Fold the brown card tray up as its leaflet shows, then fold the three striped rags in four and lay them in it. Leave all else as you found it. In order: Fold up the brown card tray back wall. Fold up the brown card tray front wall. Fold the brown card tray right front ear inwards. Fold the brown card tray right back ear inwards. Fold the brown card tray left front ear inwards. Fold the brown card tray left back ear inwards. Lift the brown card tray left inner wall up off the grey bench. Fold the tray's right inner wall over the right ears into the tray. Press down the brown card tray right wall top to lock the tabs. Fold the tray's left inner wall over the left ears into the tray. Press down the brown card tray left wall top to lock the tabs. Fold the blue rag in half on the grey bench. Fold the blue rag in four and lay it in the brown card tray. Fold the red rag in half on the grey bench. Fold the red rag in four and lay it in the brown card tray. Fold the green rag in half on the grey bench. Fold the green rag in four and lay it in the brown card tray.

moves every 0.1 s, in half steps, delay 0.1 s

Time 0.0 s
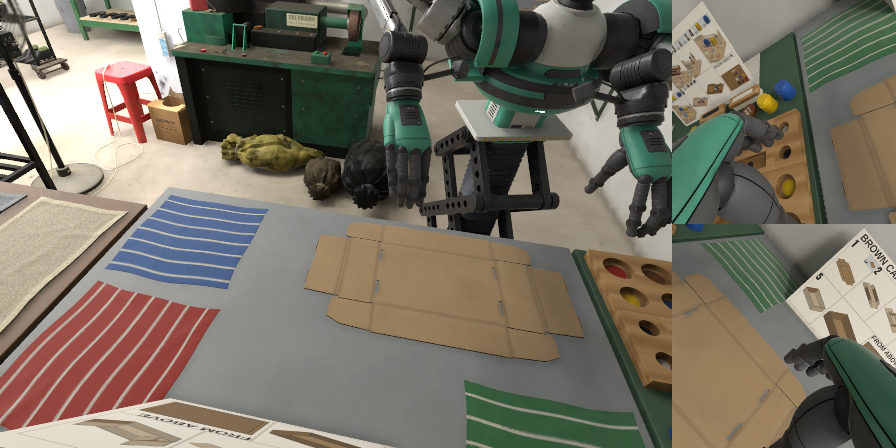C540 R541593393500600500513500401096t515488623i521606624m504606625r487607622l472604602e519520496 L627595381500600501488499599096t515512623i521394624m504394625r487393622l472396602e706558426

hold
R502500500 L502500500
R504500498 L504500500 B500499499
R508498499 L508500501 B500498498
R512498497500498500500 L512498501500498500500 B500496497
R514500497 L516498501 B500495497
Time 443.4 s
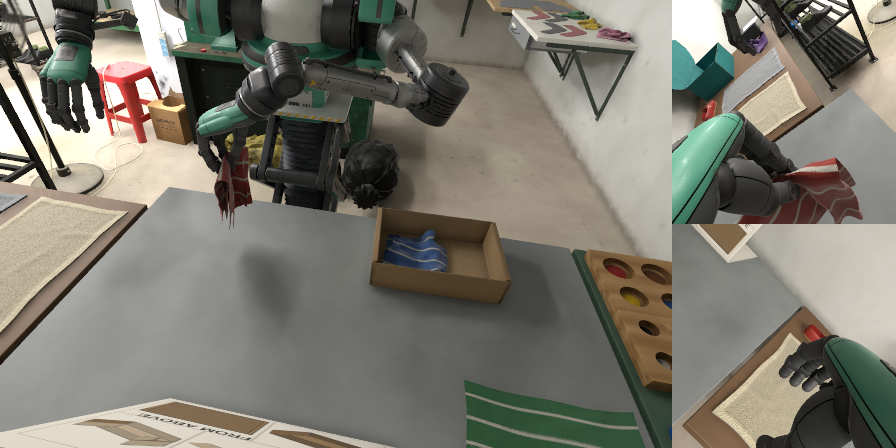C540 R384587428501599490508490401060t515509625i521585625m504584626r487585622l472587609e357535538 L459594403489599502598512484000t514463626i522449626m504449625r488453622l473451609e559568434

L571492491502500504500e553502524
L569490491500500504500
L569490491500500504500
L569492493502500502500
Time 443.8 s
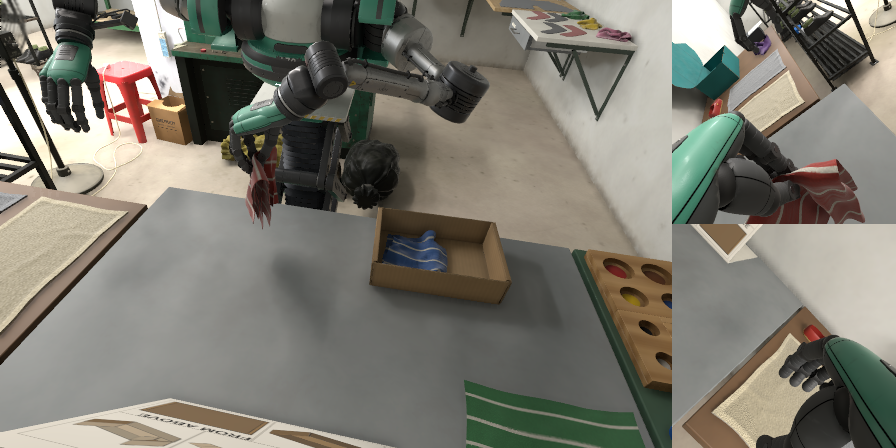C540 R384587428500599490508490401060t515509625i521585625m504584626r487585622l472587609e357535538 L473592401485599502598515484000t514463626i522449626m504449625r488453622l473451609e569568439

L569490491502500502500
L569490491502500504500
L569490491
L569494493502500502500
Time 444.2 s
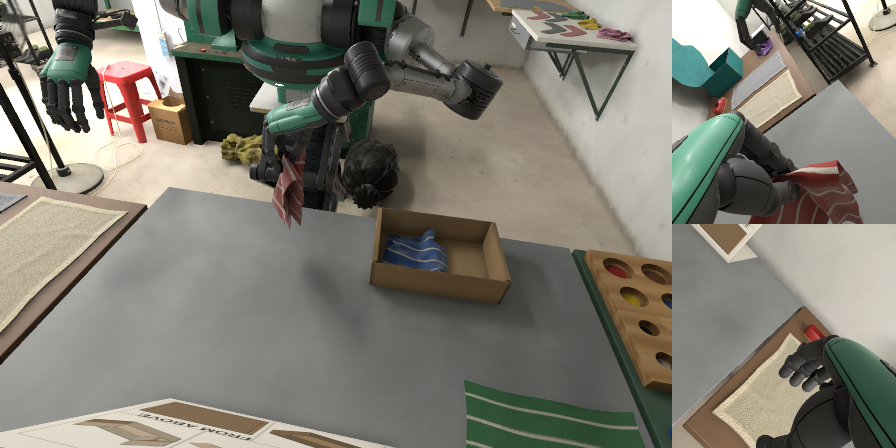C540 R384587428501599490508490401060t515509625i521585625m504584626r487585622l472587609e357535538 L487590399483598503597517484000t514463626i522449626m504449625r488453622l473451609e577569445

L569498493502500502500
L571500491500500504500e536492528
L571500491e534490528
L571498491500500502500e532490528
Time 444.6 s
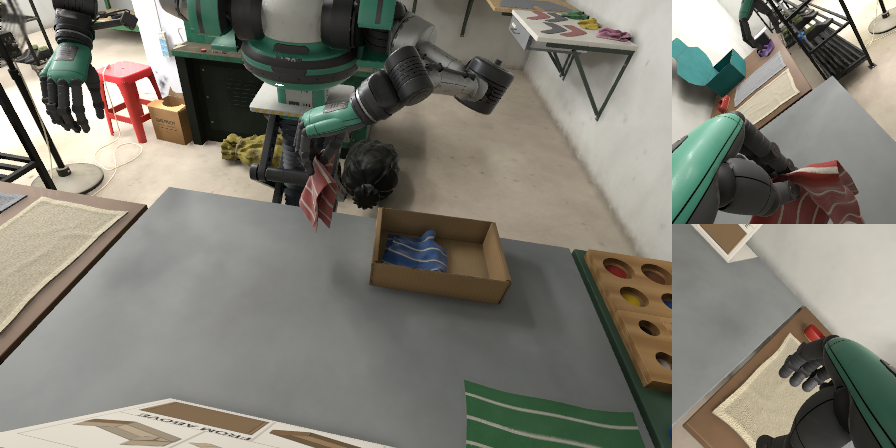C540 R384587428501599490508490401060t515509625i521585625m504584626r487585622l472587609e357535538 L501590397481598503597520484000t514463626i522449626m504449625r488453622l473451609e585567451

L569500493502500502500
L569500491502500504500
L569500493
L571500491502500502500
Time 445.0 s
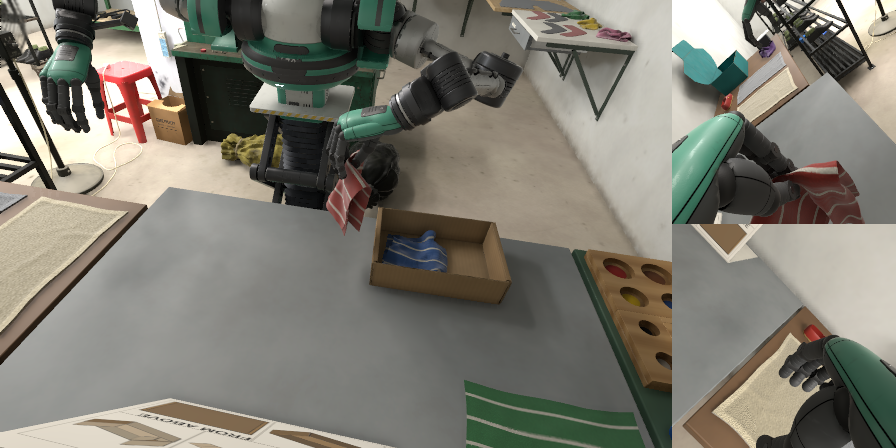C540 R384587428501599490508490401060t515509625i521585625m504584626r487585622l472587609e357535538 L513590396478598503596522484000t514463626i522449626m504449625r488453622l473451609e589567455

L571500493502500502500
L569500493
L567500492500500502500
L557500492
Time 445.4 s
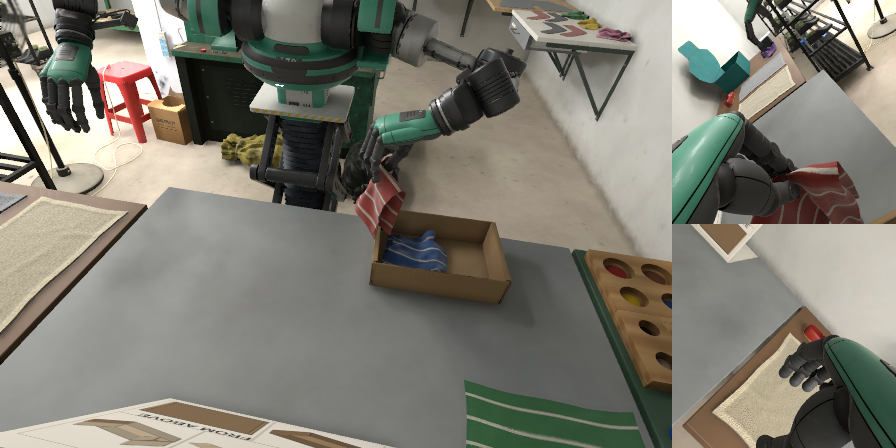C540 R384587428500599490508490401060t515509625i521585625m504584626r487585622l472587609e357535538 L529590394476597504596524485000t514463626i522449626m504449625r488453622l473451609e593565460

L544502495500500502500
L538502495
L538502497
L536502496502500500500
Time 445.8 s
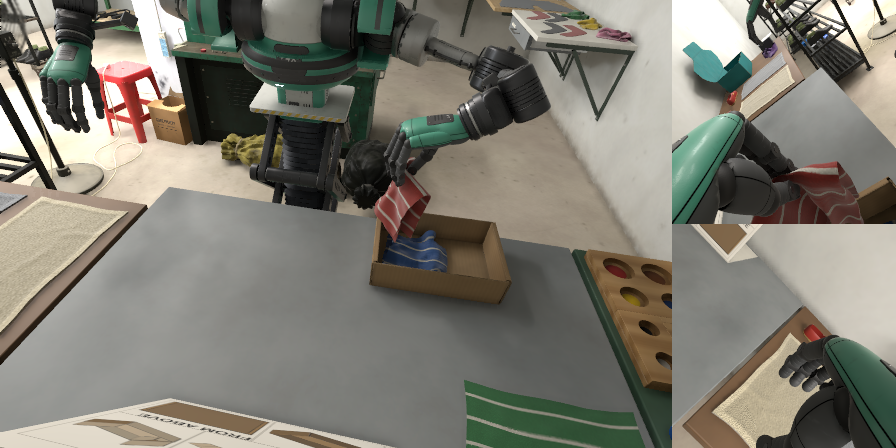C540 R384587428500599490508490401060t515509625i521585625m504584626r487585622l472587609e357535538 L538590393475597504596525485000t514463626i522449626m504449625r488453622l473451609e595565462

L536504496e505490508
L536504494500500502500e505490508
L536502496e504494504
L522500497
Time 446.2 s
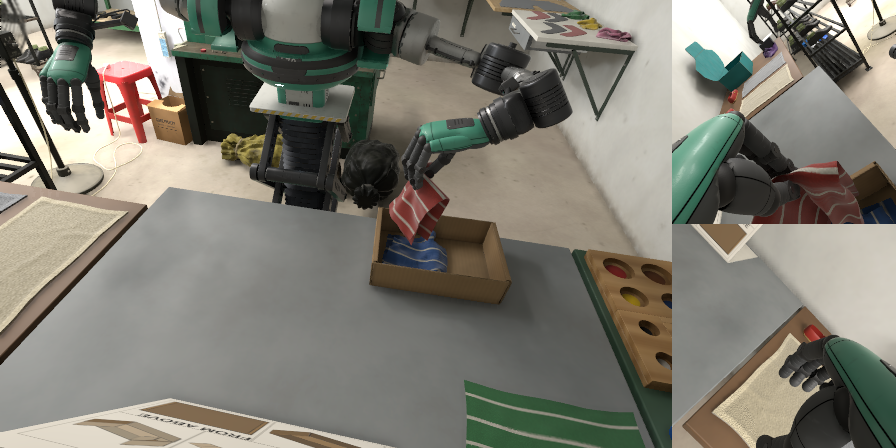C540 R384587428500599490508490401060t515509625i521585625m504584626r487585622l472587609e357535538 L545591392474597504595526485000t514463626i522449626m504449625r488453622l473451609e595564463

L508500499
L500500500
hold
hold
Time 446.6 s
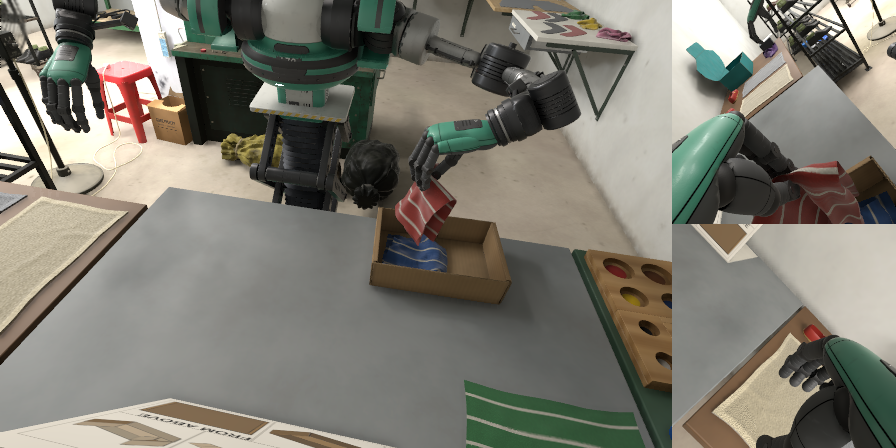C540 R384587428500599490508490401060t515509625i521585625m504584626r487585622l472587609e357535538 L546591392474597504595526485000t514463626i522449626m504449625r488453622l473451609e595564463

hold
hold
hold
hold
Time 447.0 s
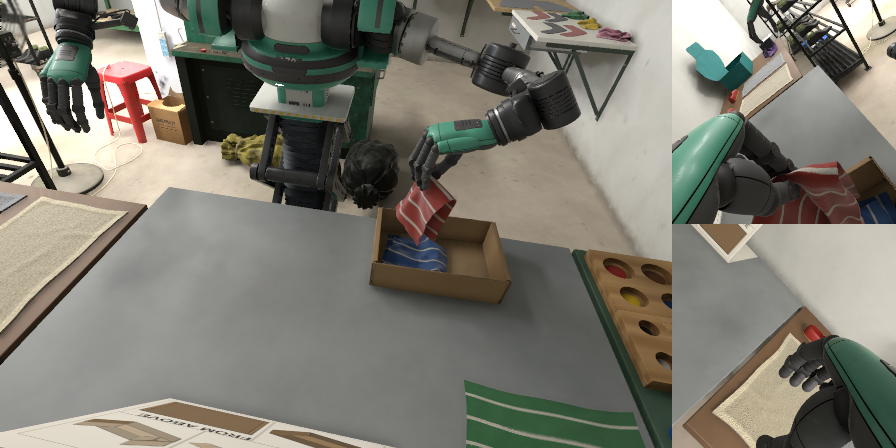C540 R385587428500599490508490401060t515509625i521585625m504584626r487585622l472587609e357535538 L546591392474597504595526485000t514463626i522449626m504449625r488453622l473451609e595564463

hold
hold
hold
hold
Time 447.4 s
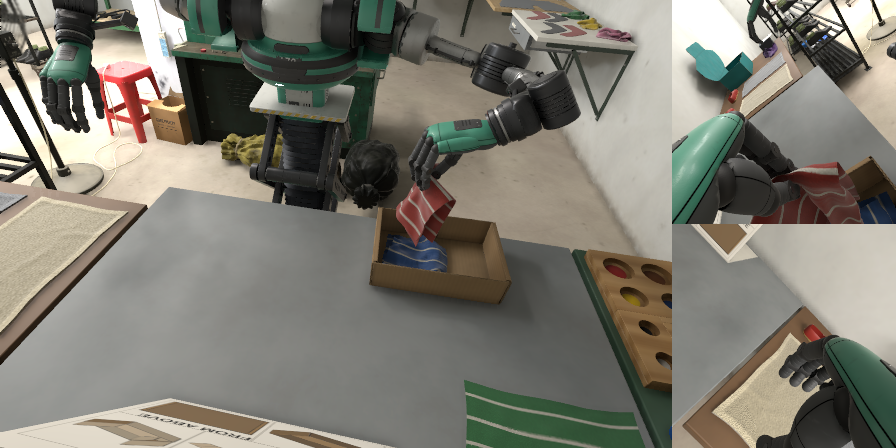C540 R384587428500599490508490401060t515509625i521585625m504584626r487585622l472587609e357535538 L546591392474597504595526485000t514463626i522449626m504449625r488453622l473451609e595564463

hold
hold
hold
hold
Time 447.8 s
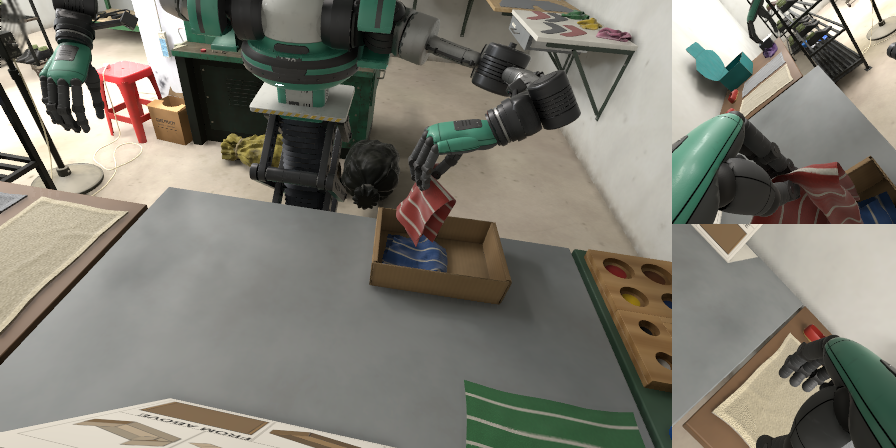C540 R384587428500599490508490401060t515509625i521585625m504584626r487585622l472587609e357535538 L546591392474597504595526485000t514463626i522449626m504449625r488453622l473451609e595564463

hold
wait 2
L500512502500500502500
L500524504502500506500
L500532506502500506500
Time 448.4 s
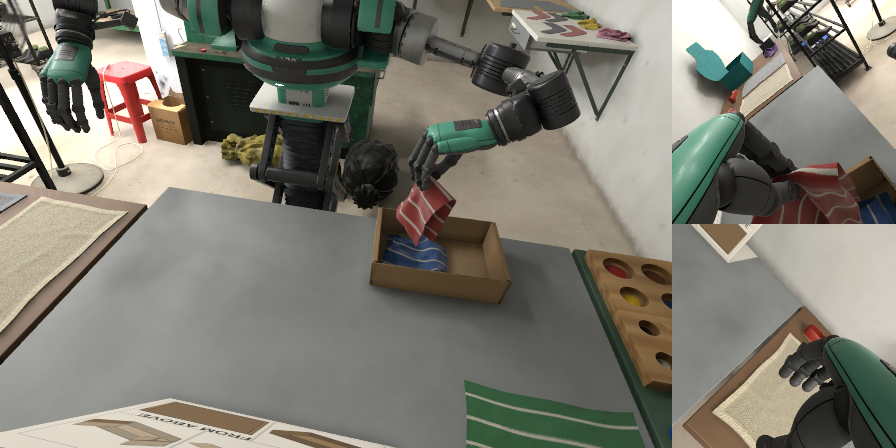C540 R384587428500599490508490401060t515509625i521585625m504584626r487585622l472587609e357535538 L546592392474596504595527485000t514463626i522449626m504449625r488453622l473451609e596564463

L500532504502500506500
L500532504502500506500
L498530504501500508500
L492522503499500508500
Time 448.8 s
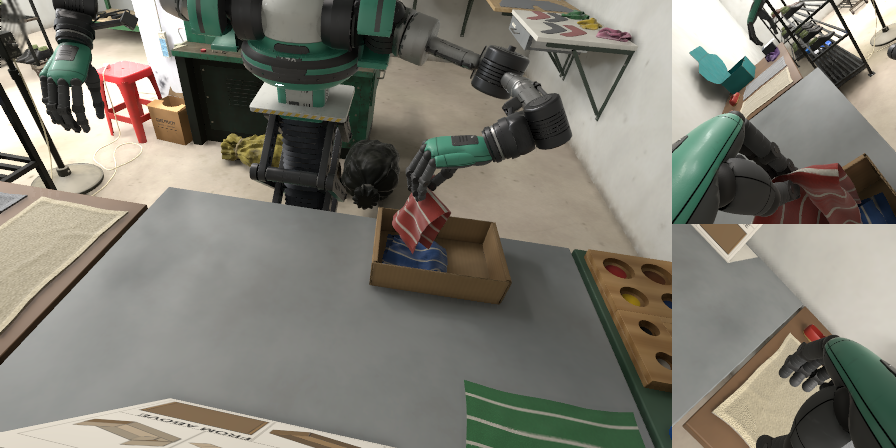C540 R384587428500599490508490401060t515509625i521585625m504584626r487585622l472587609e357535538 L546599393469595505594531485000t514463626i522449626m504449625r488453622l473451609e596566464

L486514505499500508500
L482510505502500506500
L482508503502500506500
L480508503502500506500
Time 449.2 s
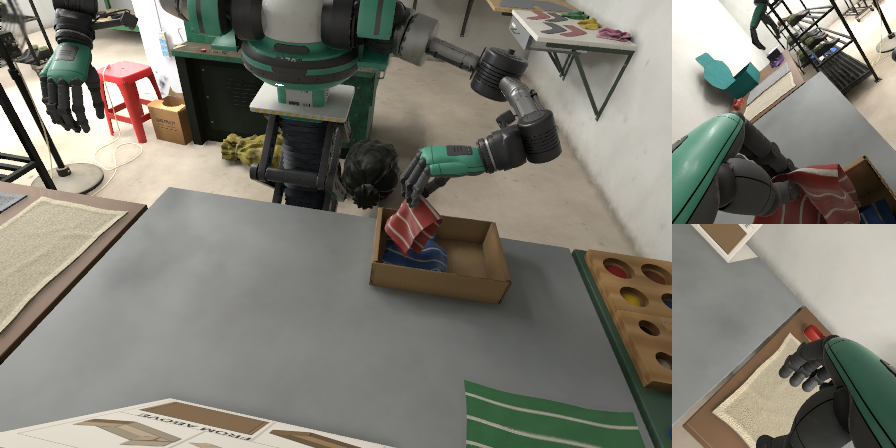C540 R384587428500599490508490401060t515509625i521585625m504584626r487585622l472587609e357535538 L543602394464593506592536486000t514463626i522449626m504449625r488453622l473451609e596568465

L478506505
L476504504500500504500
L476502504500500504500
L476502504
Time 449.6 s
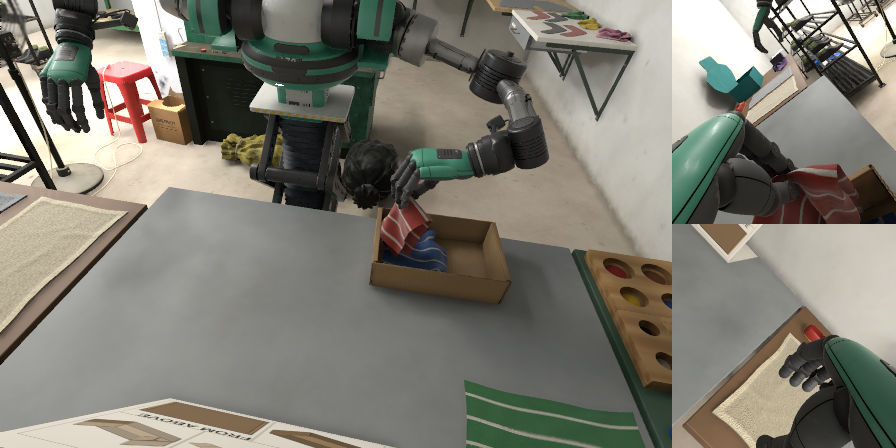C540 R384587428500599490508490401060t515509625i521585625m504584626r487585622l472587609e357535538 L538603394461592506591539486000t514463626i522449626m504449625r488453622l473451609e596569465

L478502505500500504500
L486502503
hold
hold
